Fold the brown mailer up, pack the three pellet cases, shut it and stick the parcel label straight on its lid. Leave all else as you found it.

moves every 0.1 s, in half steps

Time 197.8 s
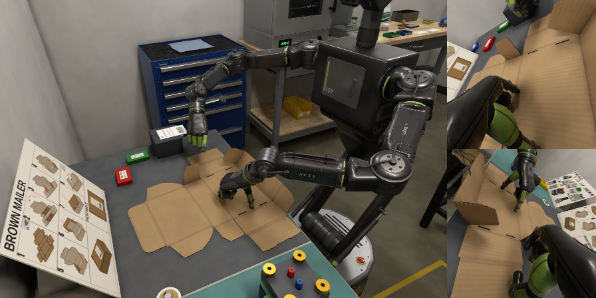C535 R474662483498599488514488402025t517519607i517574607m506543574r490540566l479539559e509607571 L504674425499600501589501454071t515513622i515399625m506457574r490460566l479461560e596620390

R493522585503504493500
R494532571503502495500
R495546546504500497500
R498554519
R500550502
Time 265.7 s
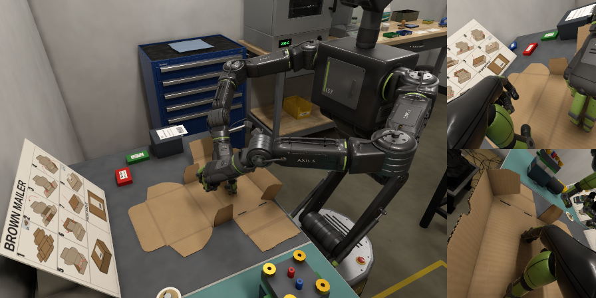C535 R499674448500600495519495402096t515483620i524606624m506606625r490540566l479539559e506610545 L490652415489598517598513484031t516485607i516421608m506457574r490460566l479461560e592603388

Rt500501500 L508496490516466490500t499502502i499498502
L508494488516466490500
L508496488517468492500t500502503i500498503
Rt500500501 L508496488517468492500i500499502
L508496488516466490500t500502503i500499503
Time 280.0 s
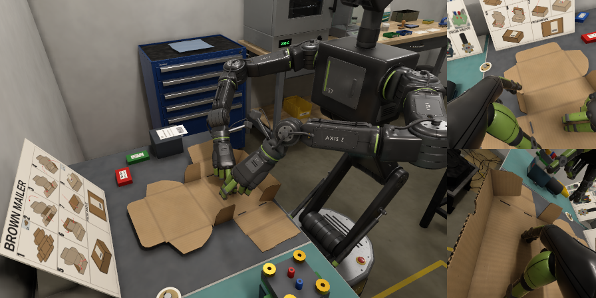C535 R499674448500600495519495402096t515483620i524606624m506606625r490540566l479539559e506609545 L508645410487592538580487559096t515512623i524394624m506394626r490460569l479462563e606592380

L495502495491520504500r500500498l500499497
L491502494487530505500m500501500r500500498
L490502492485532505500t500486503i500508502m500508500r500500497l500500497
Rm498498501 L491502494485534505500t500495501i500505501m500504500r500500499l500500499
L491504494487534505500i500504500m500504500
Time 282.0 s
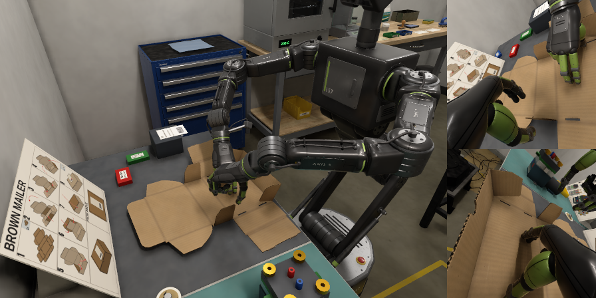C535 R499674448500600495519495402096t515483620i524606624m506606626r490540566l479539559e506609545 L499649402489599498584508446052t516485624i523419625m506418625r490460565l479461559e597601384

L493504495485534505500t500497500i500502500m500502500r500500501l500500501
L495504495485532505500t500487499i500506500m500505499r500499498l500500498
L495506495485532505500t500498500i500502500m500502500r500500499l500500499e484502512
L494508493487530505500t500491498i500507499m500507499r500500498l500500499
Rm498497501 L494514493489526504500t500502500i500503500m501504501r500500501l500500501
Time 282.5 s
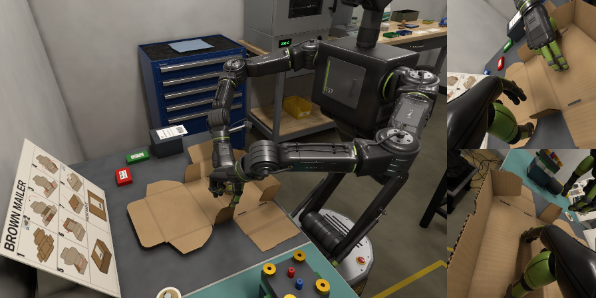C535 R499674448500600495519495402096t515483620i524606624m507607626r490540566l479539559e506609545 L497650401482598490563503423041t515479624i523424625m506423625r490460565l478461559e592602388

L495526495493518504500t500498500i500505500m501504500
L497538496t500503501i500500501
L500548498500502500500t500492499i500504499m500504499r500500499l501500499
L500548498t500497500i500505500m500504500r500500501l501500500
L500538500t500497500m500504500
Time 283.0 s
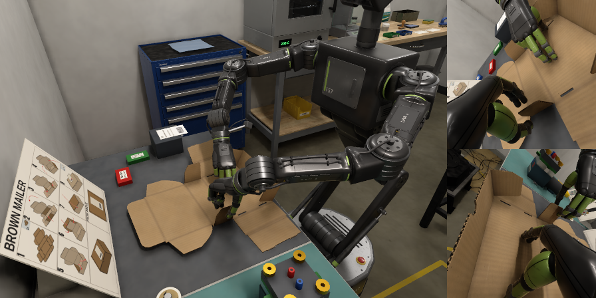C535 R499674448500600495519495402096t515483620i524606624m506606625r490540566l479539559e506609545 L496661400479597488557502418029t515474624i523430625m507429625r490460565l479461559e590608390

Lt500497500i500501500r500500501
L500504500t501484496i499507498m499507498r500500497l500500498
Lt500497500i500503500m500502500r500500499l500501500
Rm498498503 Lt501492498i500506499m500505499r500500498l500500498
Lt499503502i501501501m500502501r500500502l500500501
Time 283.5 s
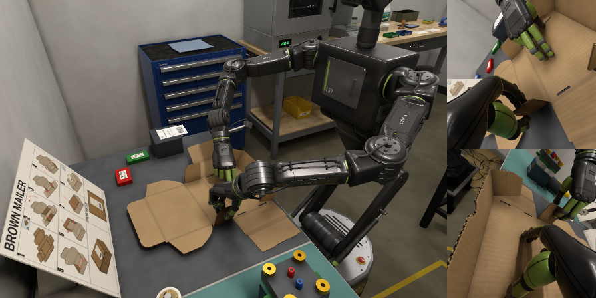C535 R499674448500600495519495402096t515483620i524606624m506606625r490540566l479539559e506609545 L496663400479597488557502418016t516467623i523436625m506435624r490460565l479461558e590609391

Li501503501m500503501
Lt499502502i500502501m500503501
Lt500498501i500504500m500504501
Lt500496500i500506500m500505500
Lt500495500m500505500
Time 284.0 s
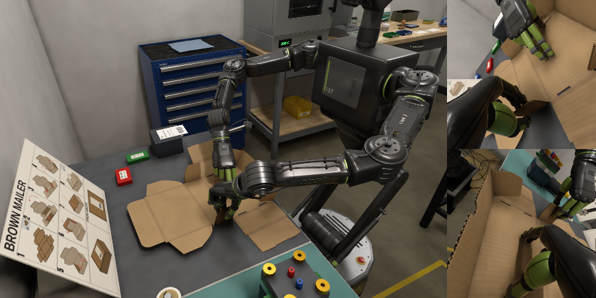C535 R499674448500600495519495402096t515483620i524606624m506606626r490540566l479539559e506609545 L496663400479597488557502418010t515466624i524441625m506440626r490460566l479461559e590609391

Lt500495500i500505500m500506500
Lt500496500i500506500m500505500
Rt500501500m499498501 Lt500496500m500505500
Lt500493497i499504498m500503498r500500499
Lt502480492i497508496m499508495r500500497l500500498
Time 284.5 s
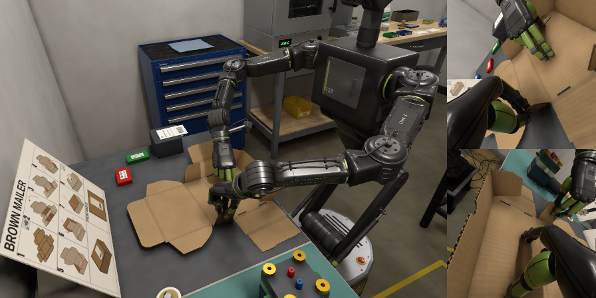C535 R499674448500600495519495402096t515483619i524606624m506607625r490540566l479539559e506609545 L496663400479597488557502418001t515462625i524447626m507446626r490460566l479461559e590609391

Lt504469485i496513493m499513492l501500497
Rm498497502 Lt504470485i496515493m499514492r500500497
Lt504470485i496516493m498515492r500500497l501499497
Lr500500497
Lr500500497l500500498
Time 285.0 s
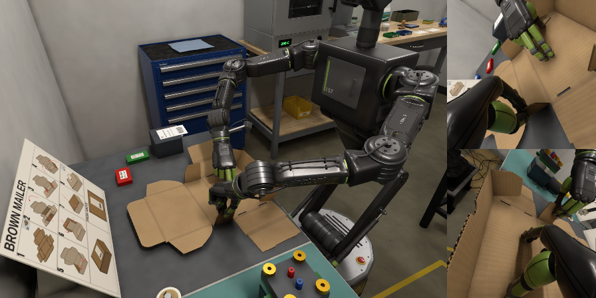C535 R499674448500600495519495402096t515483619i524606624m506607625r490540566l479539559e506609545 L496663400479597489556502417000t514460624i519447625m507447625r490460561l479460555e590610391

Li501516493r500500497l500500498
L502496500e501490496
L508490507498500500500r500499497l500499498
L515486515496500503500i497514493
Rm499497503 L523486520497500505500
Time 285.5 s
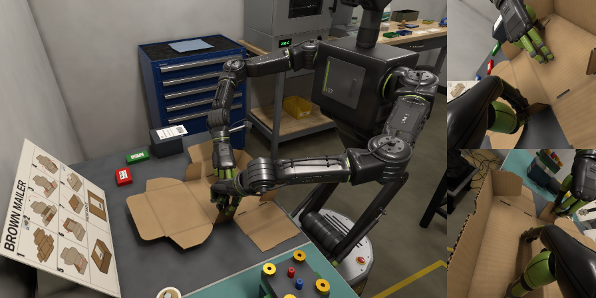C535 R499674448500600495519495402096t515483619i524606624m506606625r490540566l479539559e506609545 L497662402478597487556502417000t515460624i524448625m506447625r490459557l479460552e593608389

L525486521497500505500i496513494r499499499l500499499
L529488521497500505500
L531492520497500505500
Rm497497502 L533494520497500505500r500498499
L533498522499500504500
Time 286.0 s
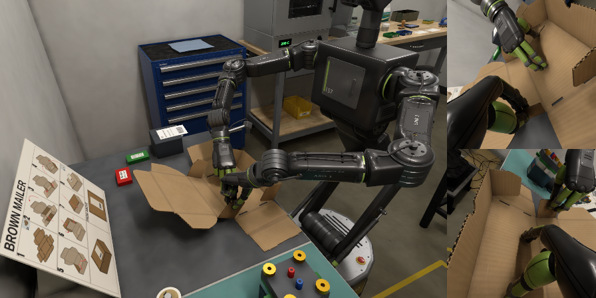C535 R499674448500600495519495402096t515483619i524606624m508606625r490540566l479539559e506609545 L503660406472595483556502417000t513460624i523448625m506447624r490458556l478459551e602607383

L533504522499500504500
Rt500501501m495497502 L531508522497500505500
L531514520496500503500e526496488
L531520520498502502500t507469484m499513493
Rm495497502 L530524518498502502500
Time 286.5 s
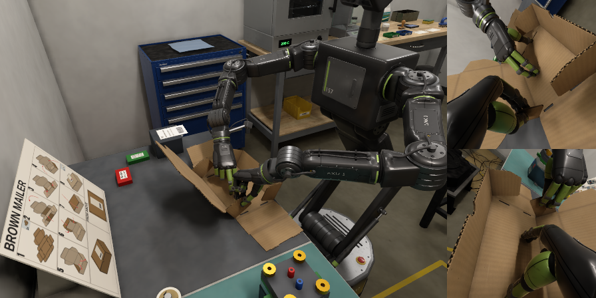C535 R500674448500600495520495402096t513483620i524606624m507607625r490540566l479539559e506609545 L510661410466592480556503417000t512460624i523449625m506448624r490457556l478459551e609606379

L528528517
Rt502501501 L519526512500500498500t509469485i497513494m500512495
L511522506
Rm495496502 L507518503
hold
